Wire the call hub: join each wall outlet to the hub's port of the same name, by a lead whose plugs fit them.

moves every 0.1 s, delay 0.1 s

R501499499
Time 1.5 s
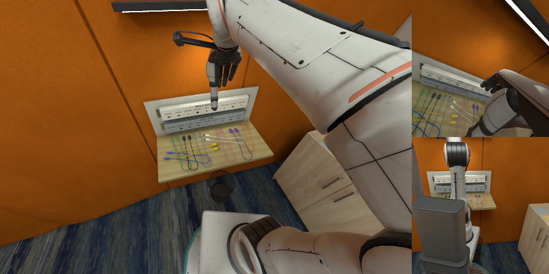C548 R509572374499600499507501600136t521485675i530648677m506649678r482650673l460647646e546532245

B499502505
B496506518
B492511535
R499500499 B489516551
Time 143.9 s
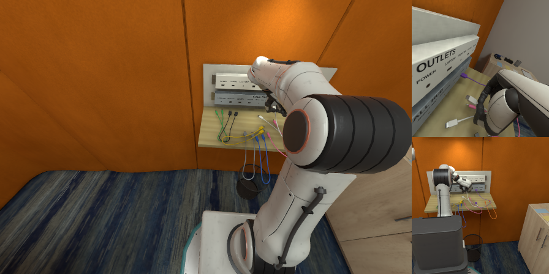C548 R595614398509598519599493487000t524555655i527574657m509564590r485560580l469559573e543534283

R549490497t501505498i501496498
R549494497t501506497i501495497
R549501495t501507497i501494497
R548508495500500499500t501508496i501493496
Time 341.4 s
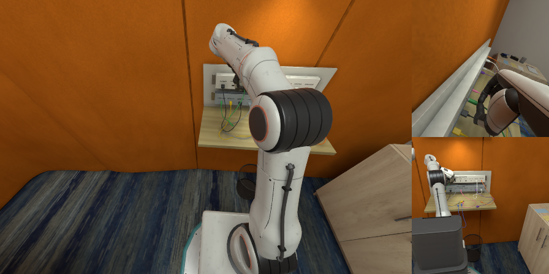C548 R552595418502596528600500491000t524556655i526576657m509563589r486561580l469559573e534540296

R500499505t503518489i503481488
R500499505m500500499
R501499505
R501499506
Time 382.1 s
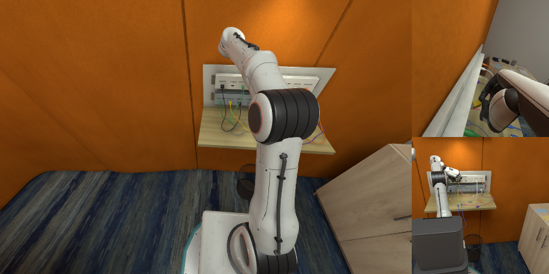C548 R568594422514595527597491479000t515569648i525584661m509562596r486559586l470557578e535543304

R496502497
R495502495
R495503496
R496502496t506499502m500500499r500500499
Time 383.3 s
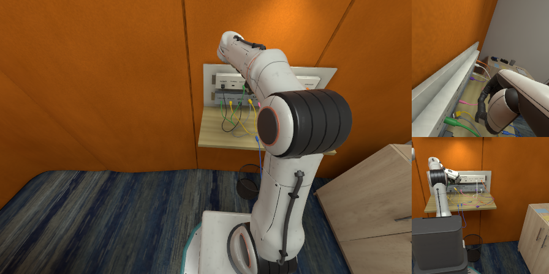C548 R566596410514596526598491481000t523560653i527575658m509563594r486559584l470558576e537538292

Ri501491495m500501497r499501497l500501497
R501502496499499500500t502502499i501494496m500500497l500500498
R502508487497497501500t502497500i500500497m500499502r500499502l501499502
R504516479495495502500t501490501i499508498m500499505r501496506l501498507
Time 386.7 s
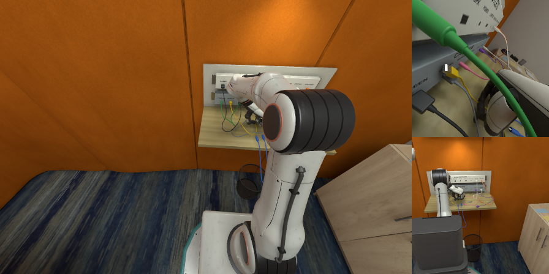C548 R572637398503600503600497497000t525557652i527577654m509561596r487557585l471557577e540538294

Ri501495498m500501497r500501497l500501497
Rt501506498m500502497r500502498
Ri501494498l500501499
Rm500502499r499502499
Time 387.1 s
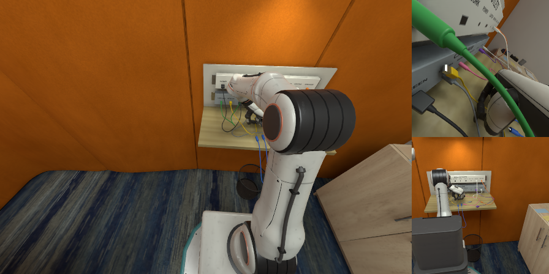C548 R572637398503600503600497497000t525558653i527576655m509563590r486559581l469559573e540538294

Rr499502499
Ri501494497
Rt501507497
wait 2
R500496497
R500491495
R500488493i501493497
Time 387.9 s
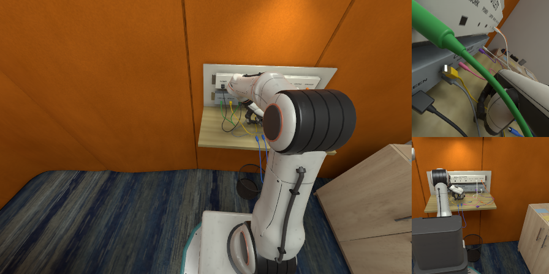C548 R572636397503600503600497497000t525558653i527576655m509564589r485561580l469559573e540538293

R499488490
R497490487
R496492485t501508497
R496493484
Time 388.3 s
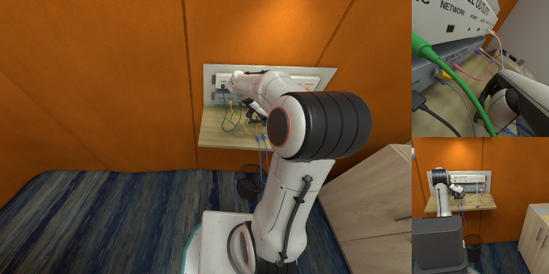C548 R571632393503600503600497497000t525558653i526576656m509564589r485561580l469559573e540536288

R495494483
R493496482500503500500i502492496
R491498481500507500500t501508496
R489501480500509499500
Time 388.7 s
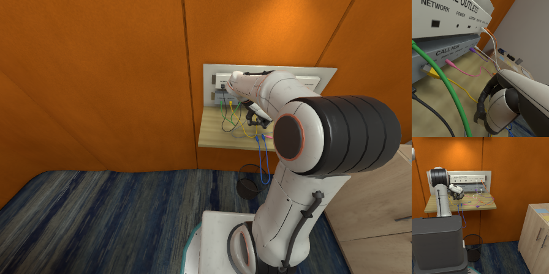C548 R569629386503600504600497495000t525558654i527576656m509564589r485561580l469559573e539534282

R488502479499510499500
R488502479499511499500
R487503480499511499500
R487503480499510499500
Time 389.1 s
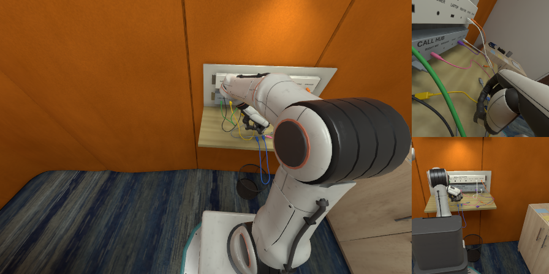C548 R564630379505600503598496482000t525558654i527576656m509564589r485561580l469559573e538533279

R488503480499510500500
R491504483499507500500
R493506487499504500500
R494507490
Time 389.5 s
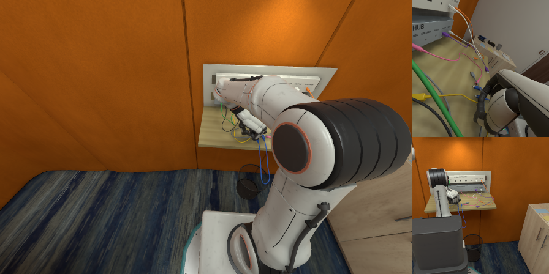C548 R558632370507600502594494467000t525558654i527576656m509564589r485561580l469559573e537533278

R495506491
R497504494
hold
hold
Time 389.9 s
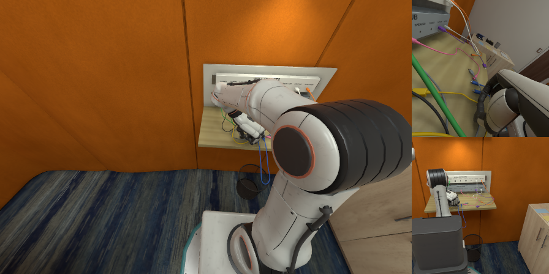C548 R556634366507600501594494466000t525558654i527576656m509564589r485561580l469559573e537533277

hold
hold
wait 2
Rt500503497i500497497m500498504r500499502l501499502
Rt499495499i498504499m500499508r500499506l501497507
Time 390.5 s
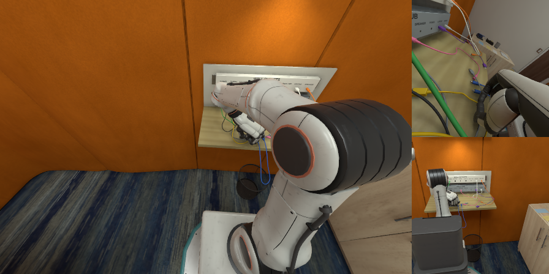C548 R556634366507600501594494466000t525558654i527576656m509564589r485561580l469559573e537533277

Rt499491500i498508500m500498513r500498508
Rt499491502i498509502
Ri499505501m499500507l500500502
Rr500500503l500500502
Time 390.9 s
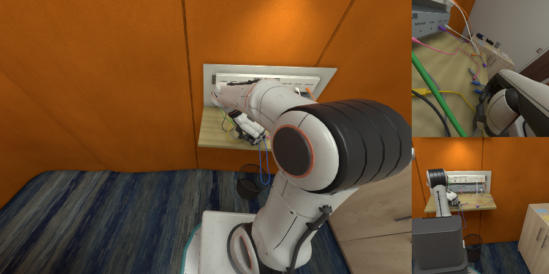C548 R556634366507600501594494466001t524550654i525583656m509562602r486558588l469556579e537533277

Rl501500502
Rm500500501r500500503l501500502
Rr500500503l501500502
R500498500r500499502l500500502
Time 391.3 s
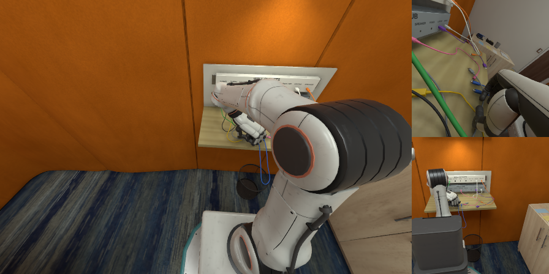C548 R556634366507600501594494466004t524548655i525585657m509562605r486558591l469556582e537533277

R500493500r500499502
R501490501500498500500l501499501
R504491506500493501500
R507494512500487501500
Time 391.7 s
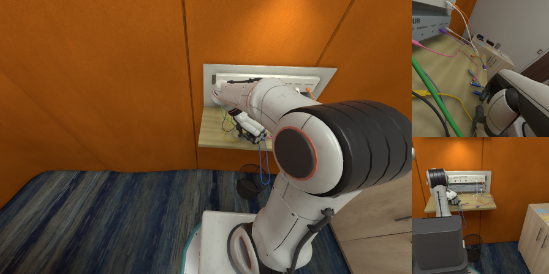C548 R556631367507600501595494468004t524548655i525585657m509562605r486557594l470556584e537533277

R508496515500483501500
R508498516500482501500
R508499516501483501500
R508498516501483501500
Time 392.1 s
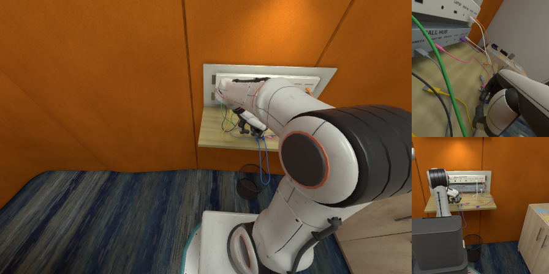C548 R559630374504600502600496493004t524548655i525585657m509562605r486557594l470555584e538532274

R508498516501482501500
R507498515501484501500
R504498508501491500500
R502499502
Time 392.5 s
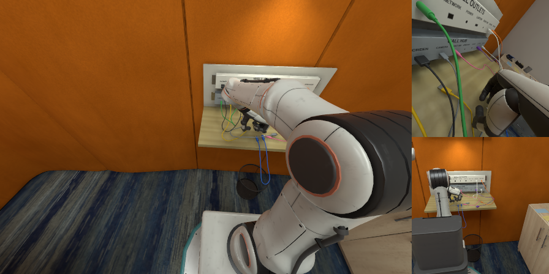C548 R562630381502600503599497517004t524548655i525586657m509562605r486557594l470555584e540532271

hold
R500499499501500500500
R499500500501501500500
R494505505500506500500
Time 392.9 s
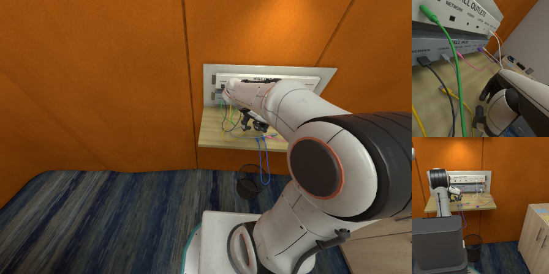C548 R562630381502600504598497517004t524548655i525585657m509562605r486557594l470555584e540532270

R489510509500510501500
R489511510500510500500i501499500
R493510507500508500500
R496509503
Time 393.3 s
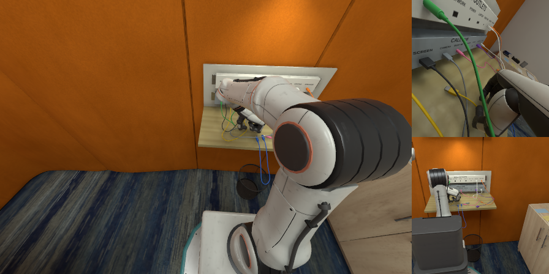C548 R558634385503600504600497504004t524548655i526585657m509562605r486557594l470555584e538533278

R499508500i499500500
R500504499
Rt501500500
hold
Rt501503500i500497500
R501502499t500504500i500495500
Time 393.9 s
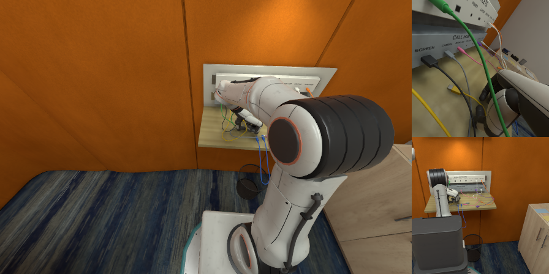C548 R557636386503600504600497502003t524549654i525585656m509562605r486557594l470555584e537534282

hold
Rt500503500i501496500
Rt500503501i500496501
Ri500496501
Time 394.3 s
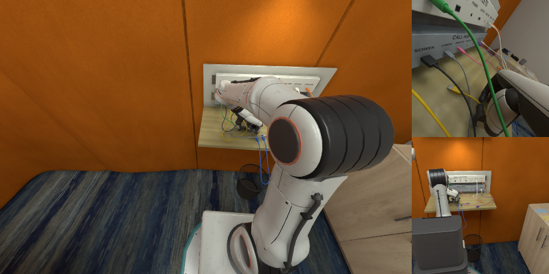C548 R557636386503600504600497502000t524552654i526581656m509562605r486557594l470555584e537534282

Rt500503501i500496501
Rt500504500i500495500
Rt500505500i501495500
Ri501495499
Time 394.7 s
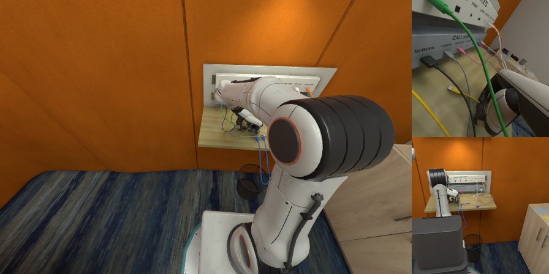C548 R557636386503600504600497502000t524556655i526577657m509562605r486557594l470555584e537534282

Rt500502498i500497498
Rt501506497i501494497m500500497r500500497l500501498
Rt501509495i501491495m500500495r500500496l501500496
Rt501510495i502490495r500500496l501501496
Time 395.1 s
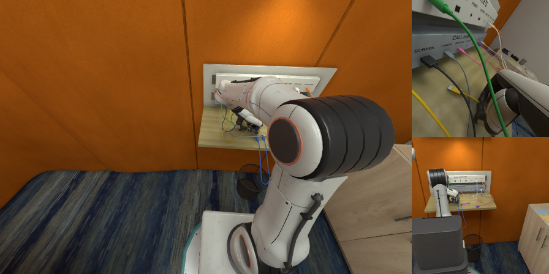C548 R557636386503600504600497502000t524557655i526576656m509562604r486557593l470556584e537534282

Ri502491496m500500495r500500496l501501496
Rt501509496m500500496r500500496l501501496
Rm500500496r500501496
Rm500500496r500501496l500501497
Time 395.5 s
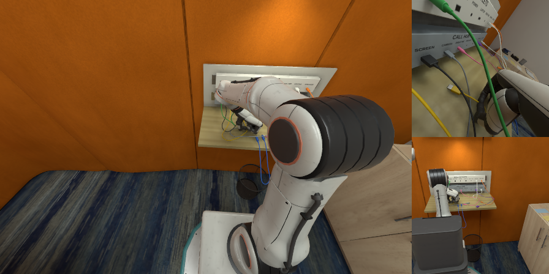C548 R557636385503600504600497502000t525558654i527574656m509562598r486557588l470557579e537534282

Rm500500496r500501496l500501497
Rm500500496r500501496l500501497
Rm500501496l500501497
R501500499r499502498
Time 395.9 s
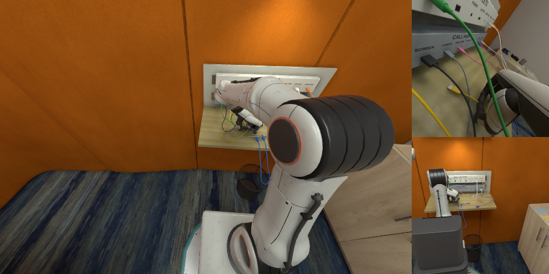C548 R557636385503600504600497502000t525558654i527574656m509562593r486558582l470558574e537534282

R501495498m500502498r499502498l500501499
R502488496
R503483494r500502499
R505482492500501500500
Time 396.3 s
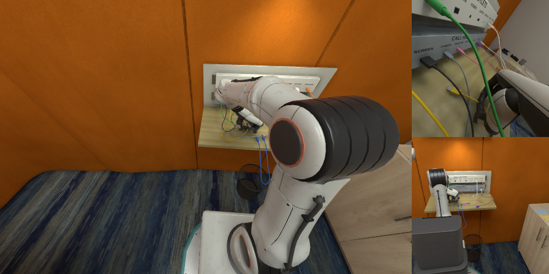C548 R558634385503600504600497502000t525558655i527574656m509564589r486560580l469559572e538534280

R508482491
R511482490500502500500
R515488491500506499500
R519494493500511498500
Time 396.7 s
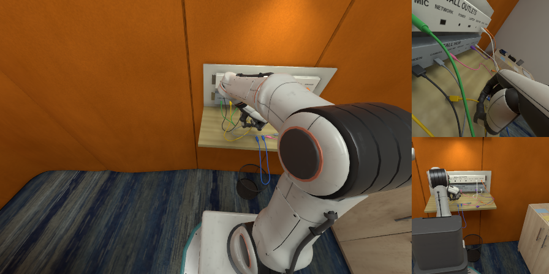C548 R561626381503600504600497501000t525558655i527574656m509564589r486561580l469560572e539532275

R521499495499514498500
R520501495499514498500
R514508495500510498500
R506513495500505499500
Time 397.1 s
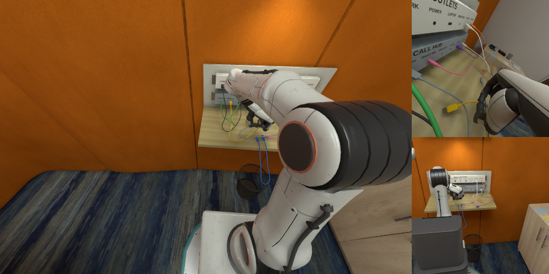C548 R569625379505600502598495482000t525557655i527574656m509564589r486561580l469560572e539533278

R501515495
R499515495
R499514496
R499510497
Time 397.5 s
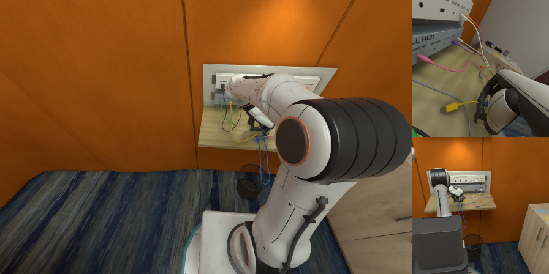C548 R570632377506600502597494478000t525557655i527574656m509564589r486561580l469560572e539534280

R499505498
hold
hold
R501499499
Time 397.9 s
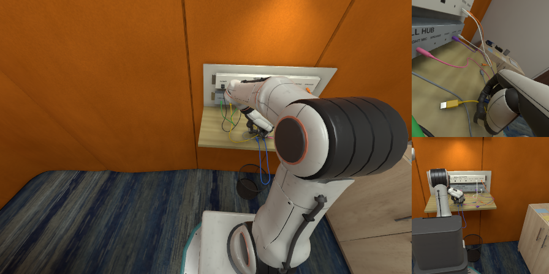C548 R570635376507600502597494478000t525558655i527574656m509564589r486561580l469560572e539534281

hold
R499497499
R496493499500499500500
R492492500500496500500
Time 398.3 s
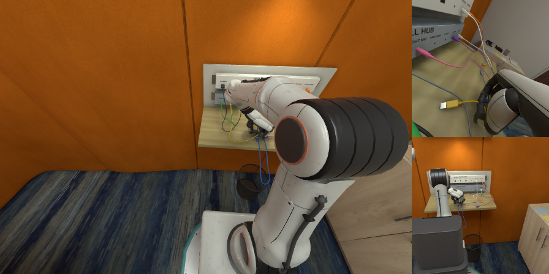C548 R570634376506600502597494478000t525557655i527574656m509564589r486561580l469560572e539534280

R488496500500492500500
R486499500500490501500
R485500500500490501500
R488502500500492501500
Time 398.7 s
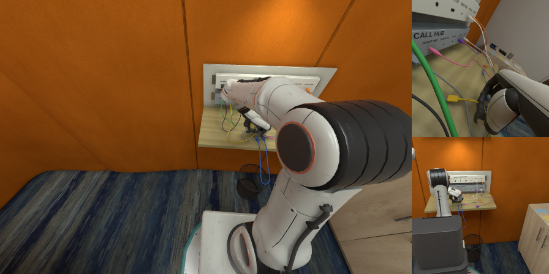C548 R565632376506600503599494488000t525558655i527574656m509564589r486561580l469559572e539533277

R493505500
R497506499
R500503499501500501500
hold
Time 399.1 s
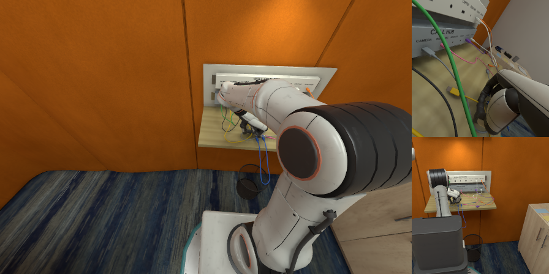C548 R561634377505600503600495495000t525558655i527574656m509564589r486561580l469560572e538533276

hold
R500498500
R500493499
R499487499
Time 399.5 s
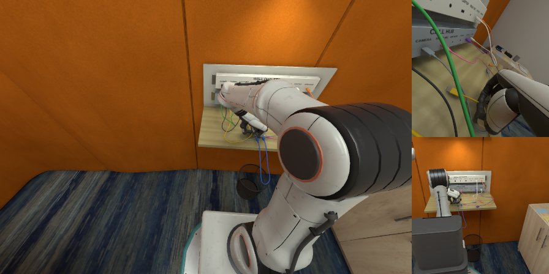C548 R561634377504600504600496495000t525558655i527574656m509564589r486561580l469560572e539533275

R499483498
R498484498
R494488499500496500500
R490494501500492500500
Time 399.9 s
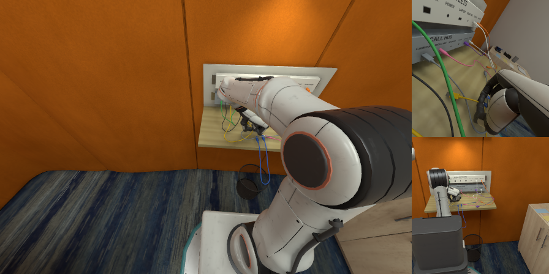C548 R560628376504600504600496495000t525558655i527574656m509564589r486561580l469560572e539532273

R490503500500493500500
R493510499500495500500
R497513498
R500513499
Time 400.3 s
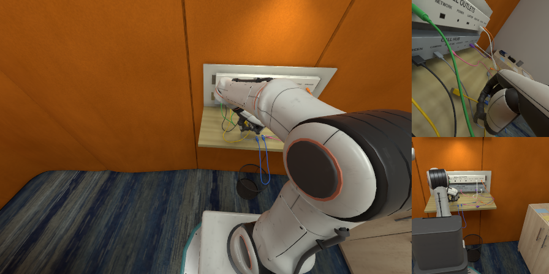C548 R557628377504600504600496504000t525558655i527574656m509564589r486561580l469559572e539532271

R500512499500500500500
R500510499
R501505499
R501501499
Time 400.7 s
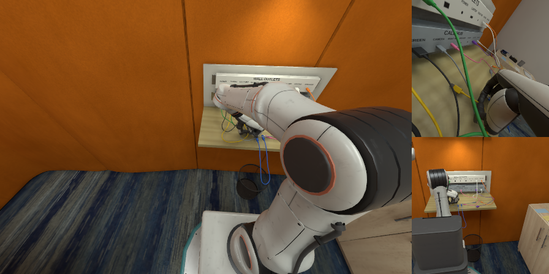C548 R556634376505600504600495505000t525558655i527574656m509564589r486561580l469560572e538532272

hold
hold
hold
R500501499
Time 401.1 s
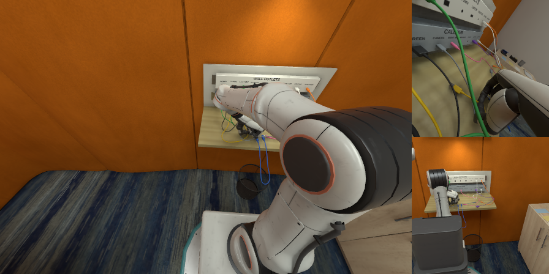C548 R556635376504600504600495505000t525558655i527574656m509564589r486561580l469560572e538532272

R500502500t500505497i500496497m500499503r500499502l501499502
Rt500498499i499504499m500499508r500497508l502496504
R501499499t500492500i499509500m500498514r500498508l501497510
R501492499t500491501i499509501r500499505l500498506
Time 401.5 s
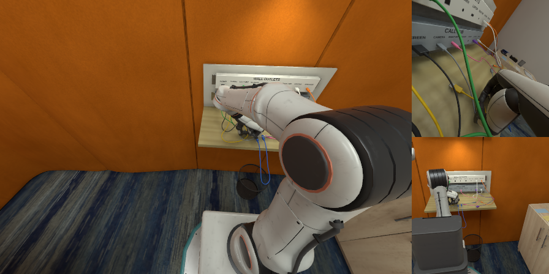C548 R556635376504600504600495505000t524557654i527576656m509563593r486560583l470558574e538532273

R501486502t500493501i499506501m500500507r500500503l500499503
R500487510500502501500t500497500i499502500r500500503l500500503
R500492517500504501500
R500495522500505501500t500501500r500500503
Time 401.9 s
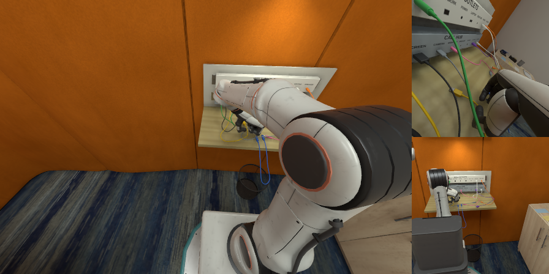C548 R556631379504600504600496503005t524548655i525585657m509562605r486559590l469555582e538532273

R500496521500504501500t500501500l501500502
R500498513500502501500r500499502
hold
Rr500499501
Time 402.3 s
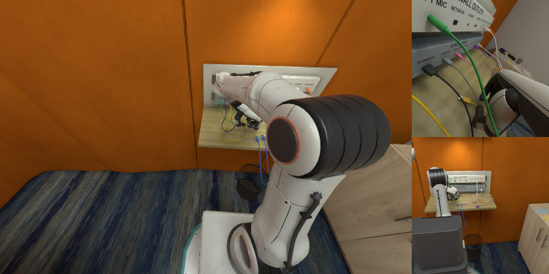C548 R556630386503600503600497498004t524549655i525585657m509562605r486558593l470555585e537534282

hold
R501500500
R502505505500497499500
R503511509500493498500
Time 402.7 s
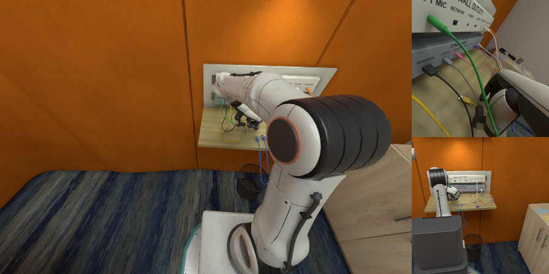C548 R556630387503600503600497499004t524549655i525585657m509562605r486557594l470555585e537534282

R502512508500494499500
R502510504501496499500
R501508501
R500507500
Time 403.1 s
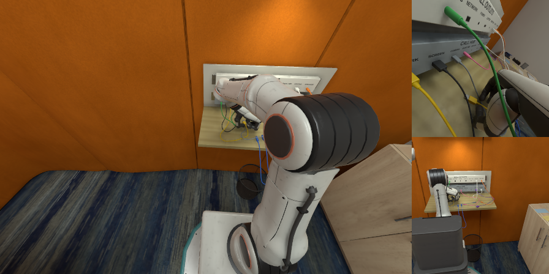C548 R557635390505600504600495507004t524549655i525585656m509562605r486557594l470555585e537535284

R500504499
Ri500500501
Rt500505500i500496501
hold
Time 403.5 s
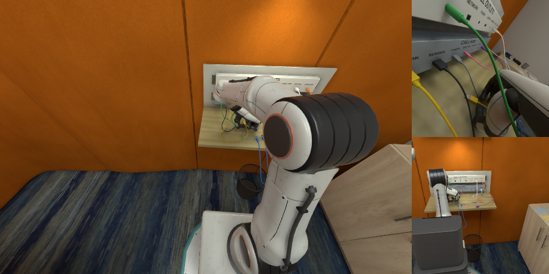C548 R557636390505600505600495507003t524549654i525585656m509562605r486557594l470555585e537535285

Ri500501501
R499504499499500501500t500503500
Rt500503500
Rt500503500
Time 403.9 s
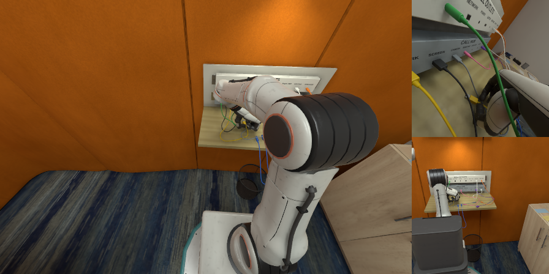C548 R557636390505600504600495507000t525555655i526585655m509562605r486557594l470555585e537535285

Rt500503500
Rt500503500
Rt500503500i500501501
Rt500503500
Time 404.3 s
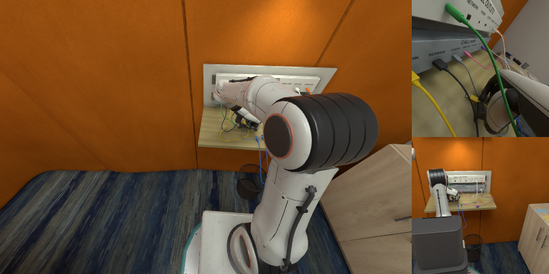C548 R557636390505600504600495507000t525558655i526585655m509562605r486557594l470555585e537535285

Rt500503500
Rt499504500i499502501
Rt500499499i500501501
Rt500502498i500497500m500500498r500500498l500500498
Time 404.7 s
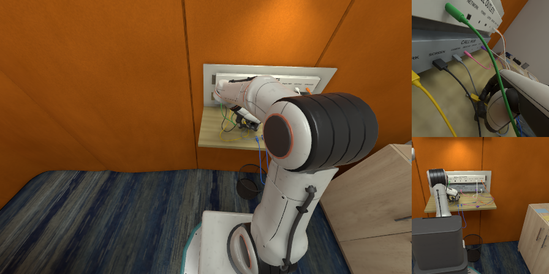C548 R557636390505600504600495507000t524562655i525585655m509562605r486557594l470555585e537535285

Rm500500496r500500496l500500496
Rm500500495r500500496
Rm500500495r500500496l501501496
Rr499501497
